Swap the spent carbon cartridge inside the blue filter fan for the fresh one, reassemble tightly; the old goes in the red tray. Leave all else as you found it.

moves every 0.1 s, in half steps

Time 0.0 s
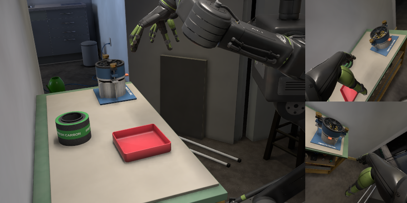C522 R509578611500600500401500513096t515488623i521606624m504606625r487607622l472604602e585574641 L494564508500600499599500488096t515512623i521394624m504394625r487393622l472396602e526535431

R502498497 L502498497
R502488497
R501474498
R501454498
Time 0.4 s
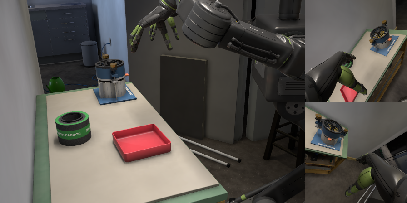C522 R509574611500600500401500513096t515488623i521606624m504606625r487607622l472604602e584573640 L494564508500600499599500488096t515512623i521394624m504394625r487393622l472396602e526535431

R502436497e472470493
R502426497e477452496
R502426497e482446494 Le498502503
R503438499e490452494
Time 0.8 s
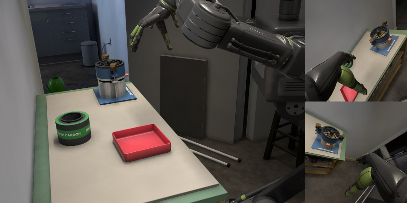C522 R509559610500600500401500513096t515488623i521606624m504606625r487607622l472604602e579564639 L494564508500600499599500488096t515512623i521394624m504394625r487393622l472396602e526535431

R503454499e495464497 Le500498500
R503474499e497482498
Re500492500
hold
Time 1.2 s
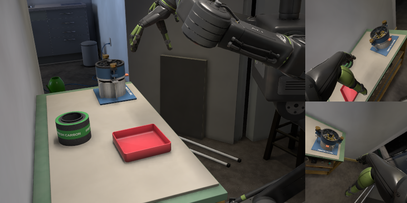C522 R509555611500600500401500513096t515488623i521606624m504606625r487607622l472604602e578559638 L494564508500600499599500488096t515512623i521394624m504394625r487393622l472396602e526534431

hold
R502496497
hold
R502496497
R503494495
hold
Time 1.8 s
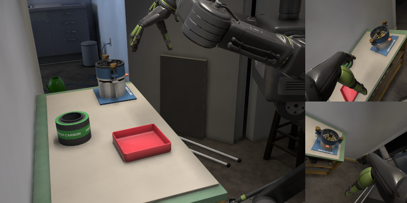C522 R509555610500600500401500513096t515488623i521606624m504606625r487607622l472604602e578559638 L494564508500600499599500488096t515512623i521394624m504394625r487393622l472396602e526535431

hold
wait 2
R501498494
R499500490497498501500
R496502484495496501500e502502501
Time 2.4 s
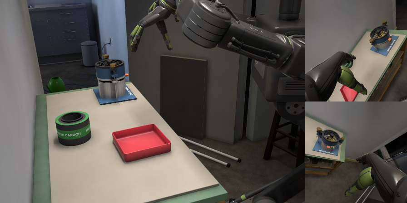C522 R509555609500600499401500512096t515488623i521606624m504606625r487607622l472604602e578559638 L494564508500600499599500488096t515512623i521394624m504394625r487393622l472396602e526535431

R494504478491496504500e510496503
R494504471488496505500
R494508464485494503500
R493510456480492502500e503506502
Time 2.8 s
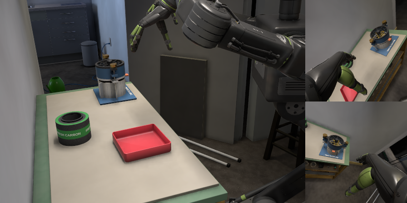C522 R507557602498599489400499508096t515488623i521606624m504606625r487607622l472604602e579560639 L494564508500600499599500488096t515512623i521394624m504394625r487393622l472396602e526535431

R492510451476492502500e513500505 L501498498
R495508446473492503500e513502505
R496508440467492501500e511504504
R498508433462494501500e513506505
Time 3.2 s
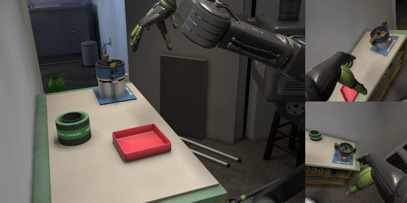C522 R505559590498594467400499502096t515488623i521606624m504606625r487607622l472604602e581560639 L494564508500600499599500488096t515512623i521394624m504394625r487393622l472396602e526535431

R502506429457494498500e511508504
R503502428452496495500e511508504
R505496429449498493500e511506504
R508490428443500490500e516504505
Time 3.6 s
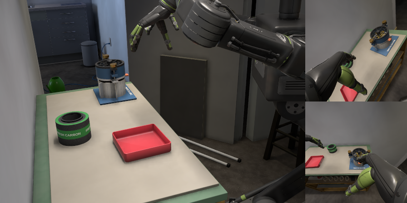C522 R505559573503576436400503499096t515488623i521606624m504606625r487607622l472604602e583561640 L494564508500600499599500488096t515512623i521394624m504394625r487393622l472396602e526534431

R507486432437504484500e518506506
R508476440432506481500e516508505
R504460446427510478500e520502505
R498446460424512476500e516502505
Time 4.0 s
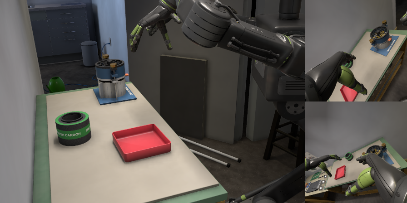C522 R506551560507534406402518499096t515488623i521606624m504606625r487607622l472604602e587562642 L494564508500600499599500488096t515512623i521394624m504394625r487393622l472396602e526534431

R492426474417516472500e512504503
R485410494412518469500e511502502
R477398512408518467500e506500501
R470394531406518466500e503496499
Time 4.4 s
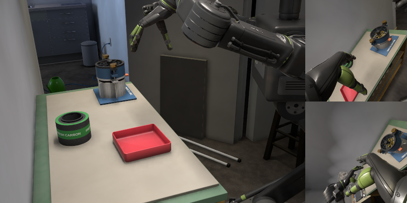C522 R502529560495468405408538492096t515488623i521606624m504606625r487607622l472604602e589562642 L494564508500600499599500488096t515512623i521394624m504394625r487393622l472396602e526534431

R464404546405518460500e501492498
R457420553403516452500e496496500
R451442552403512445500e488494497
R447468543401506439500e479484492
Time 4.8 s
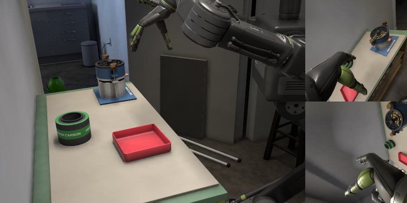C522 R490513573465421450424556466096t515488623i521606624m504606625r487607622l472604602e588561642 L494564508500600499599500488096t515512623i521394624m504394625r487393622l472396602e526534431

R443498529399502431500e473484491
R441524517399500424500e468478488
R444552504402500419500
R453572500403504417500e469474486
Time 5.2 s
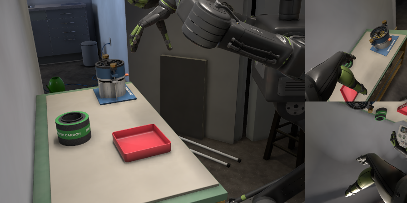C522 R476521579421439507456548424096t515488623i521606624m504606625r487607622l472604602e582556639 L494564508500600499599500488096t515512623i521394624m504394625r487393622l472396602e526535431

R466580503406512419500e471466483
R479576511409522425500e476470486
R492564521414530437500e480472486
R500552528419536448500e487472487
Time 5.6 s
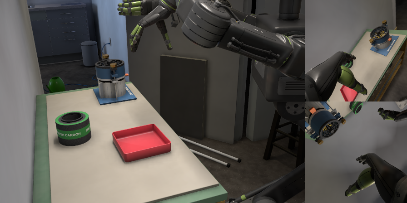C522 R471539584410502543458512410096t515488623i521606624m504606625r487607622l472604602e577550636 L494564508500600499599500488096t515512623i521394624m504394625r487393622l472396602e526534431

R505542531424540455500e488474488
R513534529427544462500e490476489
R520528526430548465500e491472488
R522526522434548470500e493476489
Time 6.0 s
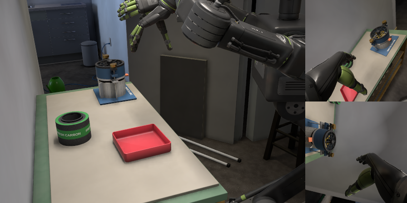C522 R475549591434552554430484431096t515488623i521606624m504606625r487607622l472604602e575545634 L494564508500600499599500488096t515512623i521394624m504394625r487393622l472396602e526535431

R525520517438548475500e494478490
R529516515443550478500e494478490
R531512514447552480500e494478490
R532508509450552482500e494480490
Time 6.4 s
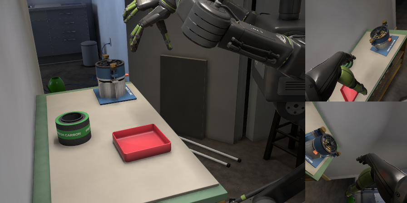C522 R482554594464582544408475471096t515488623i521606624m504606625r487607622l472604602e574540632 L494564508500600499599500488096t515512623i521394624m504394625r487393622l472396602e526534431

R533506508455552485500e497478489
R533504508460550488500e497478489
R532500505464550490500e497480489
R530498504468548491500e496484491
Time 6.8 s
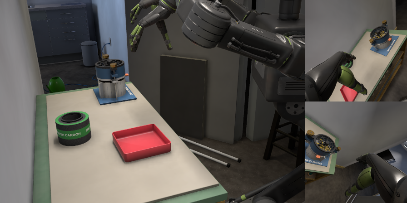C522 R489556595485595526403481514096t515488623i521606624m504606625r487607622l472604602e574536630 L494564508500600499599500488096t515512623i521394624m504394625r487393622l472396602e526535431

R530496504473544491500e499482490
R528494503476542493500e501480491
R527494502480540495500
R525492501483536497500
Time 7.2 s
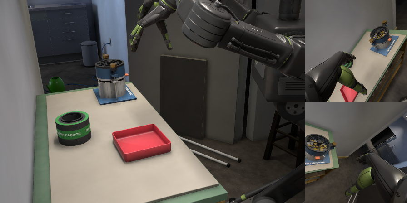C522 R495555596496599512411491545096t515488623i521606624m504606625r487607622l472604602e574532629 L494564508500600499599500488096t515512623i521394624m504394625r487393622l472396602e526535431

R522492502486532496500
R521492501488528497500e501488494
R518492501489524498500e503486495
R516494500492520498500
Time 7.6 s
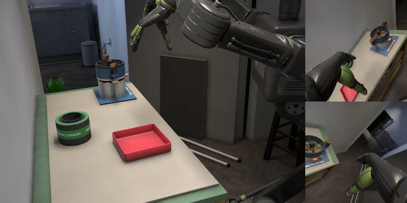C522 R499554596499600503422497563096t515488623i521606624m504606625r487607622l472604602e574530628 L494564508500600499599500488096t515512623i521394624m504394625r487393622l472396602e526535431

R513494501495518497500
R510496499497514498500
R507496500498508499500
R505496499
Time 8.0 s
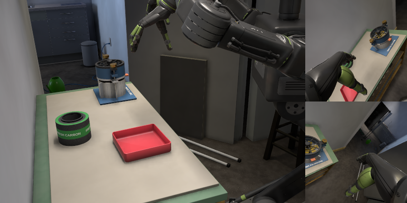C522 R501554596500600500428500569096t515488623i521606624m504606625r487607622l472604602e574529627 L494564508500600499599500488096t515512623i521394624m504394625r487393622l472396602e526534431

hold
R503498499500500500500
hold
R501498498
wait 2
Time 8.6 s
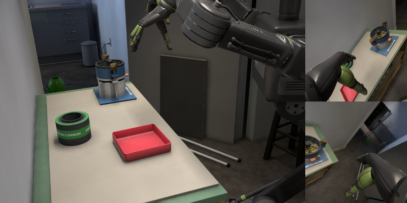C522 R501554597500600500428500569096t515488623i521606624m504606625r487607622l472604602e574529627 L494564508500600499599500488096t515512623i521394624m504394625r487393622l472396602e526534431

B502496504
B507488513
B514477526
B521466537
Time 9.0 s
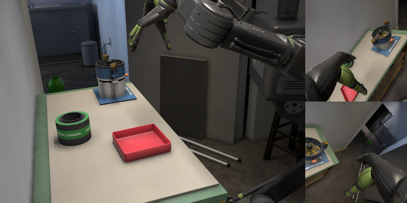C522 R496553596500600501425499567096t515488623i521606624m504606625r487607622l472604602e567529631 L493564507500600499600500492096t515512623i521394624m504394625r487393622l472396602e527535433

R497504510 B527457546
B532452553
B534449557
B535447559
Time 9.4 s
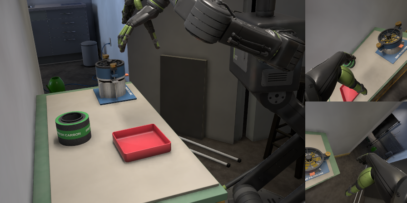C522 R472554600500600500416500555096t515488623i521606624m504606625r487607622l472604602e538529643 L482564512500600499600500507096t515512623i521394624m504394625r487393622l472396602e529535442

B534447559
B532451555
B529456549
B524464541
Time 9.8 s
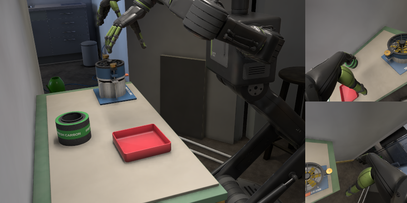C522 R447554599500600500408500540096t515488623i521606624m504606625r487607622l472604602e505529652 L472564513501600499597500524096t515512623i521394624m504394625r487393622l472396602e529535452

B517473531
B510483519
hold
hold
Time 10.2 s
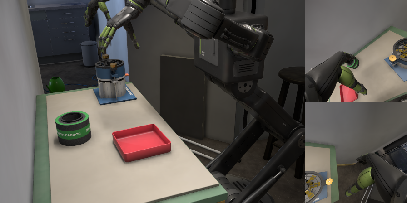C522 R438554596500600500406500534096t515488623i521606624m504606625r487607622l472604602e492529653 L468564512501600499595500530096t515512623i521394624m504394625r487393622l472396602e530535455

hold
hold
hold
hold
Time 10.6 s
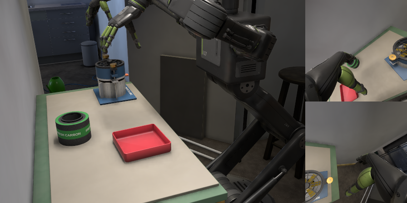C522 R439554596500600500406500534096t515488623i521606624m504606625r487607622l472604602e492529654 L468564512501600499595500530096t515512623i521394624m504394625r487393622l472396602e529534455

hold
hold
hold
hold
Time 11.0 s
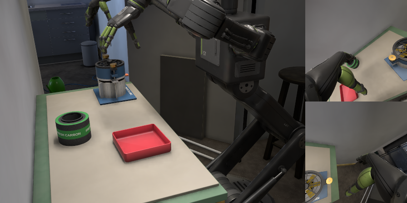C522 R438554596500600500406500534096t515488623i521606624m504606625r487607622l472604602e492529654 L468564512501600499595500530096t515512623i521394624m504394625r487393622l472396602e529534455

hold
Rr500498500
Ri501500500m501500500r500475500l501490505
Ri502500500m502500500r501445484l504460505
Ri502500500r502442458l507438483
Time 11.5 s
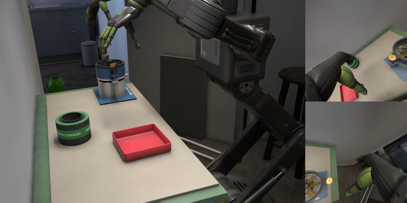C522 R438554596500600500406500534096t515488623i522605624m505606625r488575620l473588609e492529654 L468564512501600499595500530096t515512623i521394624m504394625r487393622l472396602e529534455

Rr502465448l506450456
Rr501490464l503478457
Rl500499478
Rl500501494
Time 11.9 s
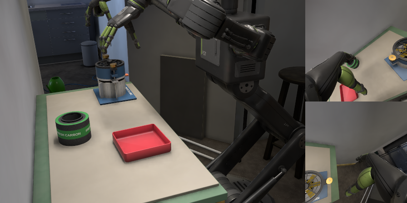C522 R438554596500600500406500534096t515488623i523606624m506606625r490540567l479538564e492529654 L468564512501600499595500530096t515512623i521394624m504394625r487393622l472396602e529534455

Rl501500498
Rl501500498 Lr500502501
Li501500500m501500500r500525500l501510505
Rl500500498 Li502500500m502500500r501555484l504540505
Li502500500r502558458l507562483
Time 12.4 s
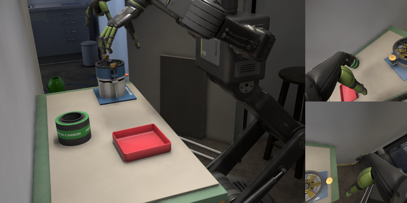C522 R438554596500600500406500534096t515488623i523606624m506606625r490540567l479538561e492529654 L468564512501600499595500530096t515512623i522395624m505394625r488425620l473412609e529534455

Rl500500499 Lr502535448l506550456
Rl500501499 Lr501511464l503521457
Lr501501485l500501478
Ll500499495
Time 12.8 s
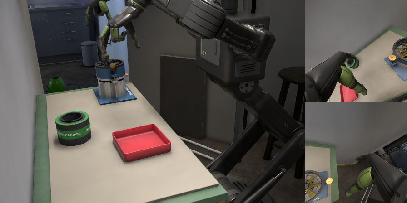C522 R438554596500600500406500534096t515488623i523606624m506606625r490540567l478539559e492529654 L468564512501600499595500530096t515512623i523394624m506394625r490460568l479461564e529534455

R504502498t500507501i500491501m500493500 L502498501500502500500t500494501i500509501m500507500l500500496
R506516490t500512501i500485501m500488500 L501500503500508500500t500488501i500515501m500512500r500500499
R510532478t500514501i501487500m500488500 L500502507500514500500t500487501i501513500m500512500
R515554467t500512500i501489500m500488500 L498504511500524500500t500487500i501511500m500512500
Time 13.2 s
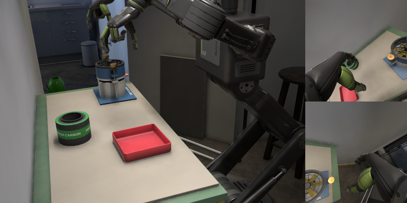C522 R439558594500600500406500534079t515500624i523591625m506595625r490540567l478539559e491530653 L468564513501600499597500524079t515501624i523409625m506405625r490460566l478461560e529535455

R520570458t500512500i500488500m500488500 L496506514502532501500t500487500i500512500m500512500
R520576454t500513500i500488500m500488500 L495508516502534501500t500487500i500512500m500512500
R520570458t500512500i500488500m500488500e480512479 L495508516499536502500t500488500i500512500m500512500
R517554468t500510500i500495500m500489500e485506482 L495506516499536502500t500490500i500505500m500511500
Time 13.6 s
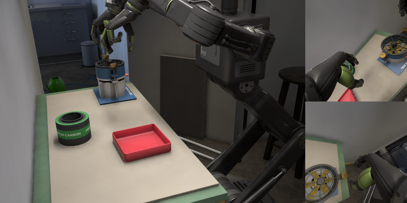C522 R443574585500600501406500534048t515515624i524576625m506580625r490540567l478539559e487534650 L466566517500600499600500499048t515485624i524424625m506420625r490460566l478461560e528539453

R512534479t500502500i500496500m501495500 L497506517502536501500t500498500i500504500m500505500
R507514488t500502500m501496500 L496506519502536501500t500498500m500504500
Rm500499500r500500499 L494506518502536501500m500501500
R502498501t500509499i499495500m500495499r500500498l501500499 L496508519500536500500t500491499i499505500m500505499r500500498l500499498
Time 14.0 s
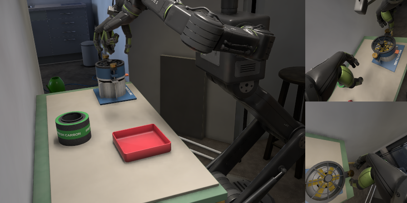C522 R444578582500600500406500534039t515519624i524573625m507573625r490540566l478539559e486534648 L465568520500600499596500472039t515481624i524427625m506427625r490460566l478461560e527544453

Rt500504499i500497499m500497499r500500499l501500500 L496508519500536500500t500496499i500503499m500502499r500499500l500499500
Rt501511498i499495499m500494499r500500498l500500498 L494506518502536501500t499500500i500499500m501500500r500500501
Rt500497500i500503500m500502500r500500501l500500501 L495508516502536501500t500503500
Rm500503501 L495508516500536500500t500502501e489516507
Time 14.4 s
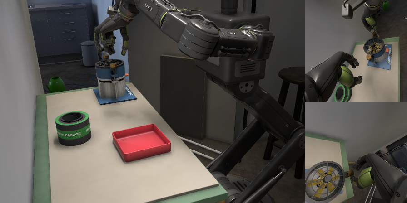C522 R444579582500600500406500534026t516527623i523569625m506569624r490540565l478539558e486534648 L463570524500600500585500448035t515478624i524428625m507429625r490460566l478460560e525548453

Rt499494501 L497506517500536500500m500499500e487514511
L496506519502536501500e487516511
L494508518502536501500
L494508518499536502500
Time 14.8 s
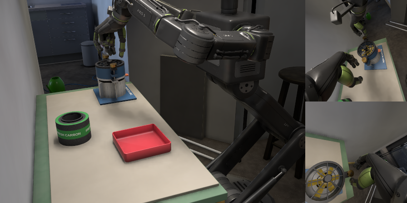C522 R444578582500600500406500534036t515521624i523572625m506572625r490540566l479539560e486535648 L462572528500600500568500426036t515479625i524428625m507428625r490460566l478460560e522551456

L495506516499536502500
L497506517500536500500
L497508517500536500500
L496508519500536500500
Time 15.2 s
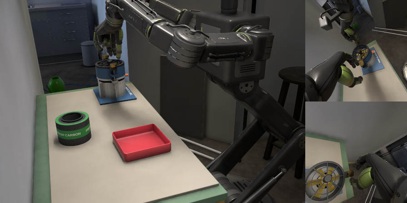C522 R444578582500600500406500534036t515521624i523572625m506572625r490540566l479539560e486535648 L460574532500600500545500411036t515479625i524428625m507428625r490460566l478460560e517555461

L494506518502534501500
L495508516500536500500
L495508516500536500500
L496508519500536500500
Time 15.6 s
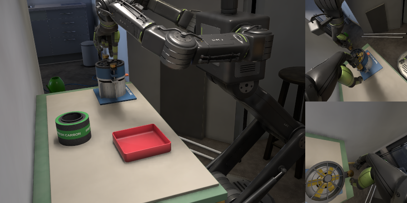C522 R444578582500600500406500534036t515521624i523572625m506572625r490540566l479539560e486535648 L459576536500600500520500402036t515479625i524428625m507428625r490460566l478460560e513557468

L496508519500536500500
L495506516499536502500
L495506516502536501500e482494543
L497506517502534501500
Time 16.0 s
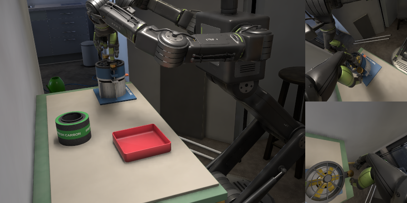C522 R444579582500600500406500534036t515521624i523572625m506572625r490540566l479539560e486535648 L457578540500600500493500400036t515479625i524428625m507428625r490460566l478460560e508558477

L498506515499530502500
L498504511499524502500
L499502506500516500500
hold
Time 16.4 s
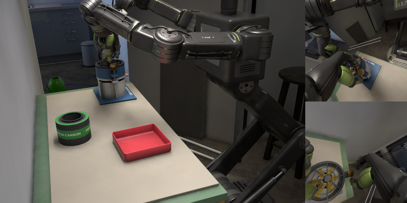C522 R444578582500600500406500534036t515521624i523572625m506572625r490540566l479539560e486535648 L456579543500600500475500403036t515479625i524428625m507428625r490460566l478460560e506557484

L503498499500502500500
hold
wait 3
L504496498
R503498499
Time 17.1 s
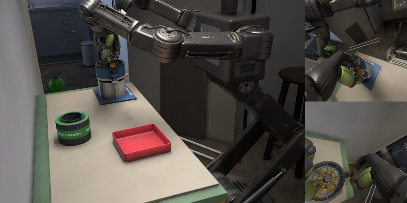C522 R444578582500600500406500534036t515521624i523572625m506572625r490540566l479539560e486535648 L456579543500600500474500404036t515479625i524428625m507428625r490460566l478460560e506557485

hold
hold
R501514498 L506514501
R499528497499502502500t500505500i500496500m500495500 L507528504t500494500i500505500m500505500
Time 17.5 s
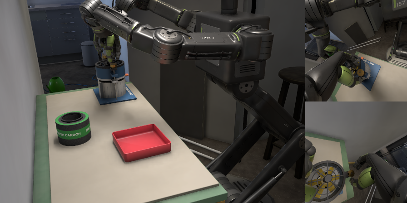C522 R444581582500600500406500534035t515521624i523572625m506572625r490540566l479539560e486535648 L457581543500600500474500404036t515478625i524428625m507428625r490460566l478460560e506558484

R501530498 L505532503
R503522499t500505500i500496500m500495500 L503526502t500494500i500505500m500505500
R504512498t500504500i500496500m500495500 L503514499t500494500i500505500m500505500
R504502498t500503500i500496500m500495500 Lt500500499i500505500m500505500
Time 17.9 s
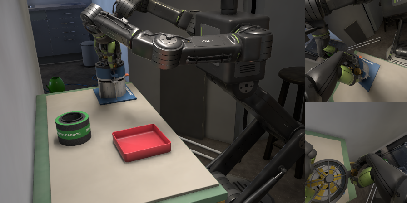C522 R443585582500600500406500535023t515528624i523566625m506565626r490540566l479539560e485538648 L457586544500600500474500403022t515472625i524435626m507435625r490460566l478460560e506561483

Rt500503500i500496500m500495500 L503498499499500502500t500500499i500505500m500505500
Rt500504500i500496500m500499499 L504498500i500505500m499500500
Rt500505498i500498499m500497498r500500499 Li500506500m500499500
R504498498500496500500t501516495i499493498m499492496r500500497l500500498 L502498497500498500500t500499500i500502500m500501500
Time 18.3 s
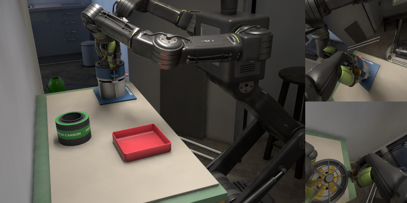C522 R443585582500600500406500534020t515529624i524565625m507563625r490540566l479539560e485538648 L457586544500600500474500403022t515474624i524440626m506436625r490460566l478460560e506561483

R503498499500484500500t502519494i499492497m499490496l501500497 L502498497500484500500t501491498i499504498m500505498r500500499l501500499
R503496499500468500500i499491497r500500497 L503498499500468500500t501485496i498507497m500508497r500500497l501500497
R503496499500452500500m500491497r500500497l501501497e519512539 L504498498500452500500t502481494i498509496m499509496e518500457
R501496498500440500500r500500497 L502496497500440500500t502481494m499510496r500500497l501500497
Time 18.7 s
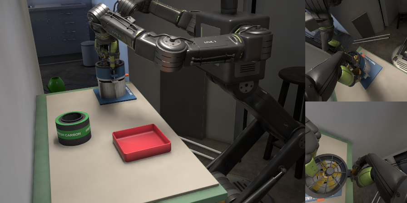C522 R443585582500600500400500508017t519530624i524564625m506561625r490540562l479540556e487540654 L457586544500600499501499400018t513471624i523441625m506436625r490460563l479460557e508562477

R502496497498436499500t498520493i498490497m500491496r500500497l500500498 L501496498502436501500t505479493i498510496m499512495r500500497
R502498497498436499500t496523492i498488497m500490496r500501497l500500498 L501496498502436501500t507477492i498510496m500514494r500500497l500500498
R503496495499444502500t495525490i498486496m500490495l500501498 L502494497502446501500t509474491i498511496m500515494r500500497l500500498
R505496496499458502500t494525490r500501497l500501498 L502494497502458501500t512474491r500500497l500500498
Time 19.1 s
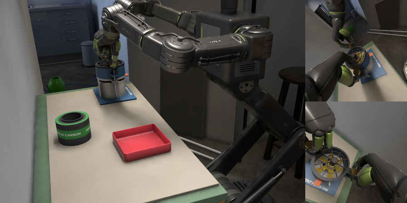C522 R443585583499600500406499466016t519531624i524564625m505561625r490541559l478541553e492545662 L457586544500600500541500409016t508470623i524442624m507436626r491460560l479460554e512561468

R504496498500476500500l500501498 L502494497501476498500m498516493l500499498
Rm500488495r500501498 L502496497500490500500t514475491r500499498l500499498
hold
Rt500522492i498490496m501488495r500501499l500501499
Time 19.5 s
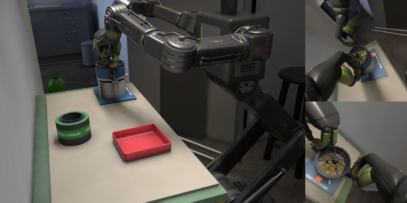C522 R443585582500600500409500459017t514531624i524563625m505562625r490542556l478541551e493546664 L457586544499600500548500412016t513470623i525440625m505436626r491459558l479459552e513560467

R503498499500498500500t499516495i498493498m501491497r500501499 L503496499500498500500t510476491i497513495r499499499l500499499
R501498498500484500500t500518494i498492497m500490496 L503496499500484500500t507478493m500514494e505484496
R501498498500468500500t500517494m500491496e508506510 L504496498499468497500t504479493i497514495m500512495r499499499
R500498500500442500500t500518494i499493498 L505496499499442497500t503480493i497513495m501510495r500499499
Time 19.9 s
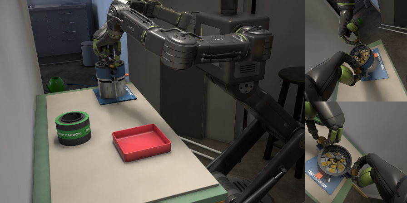C522 R443585582500600500417500444017t514530624i524563625m506563625r490543556l478542551e494548665 L456586544500600500563500422017t518470624i525439625m505438625r490458557l478458551e514557466

R500498500498420499500t501521493i499492498m500490496 L505498499498422499500r500498499
R502496501498410499500 L507498500498410499500t502481494
R502496501500408500500t501520493 L506498501501408498500t502482494
R501496498500406500500i498491497e473512475 L506498501501408498500
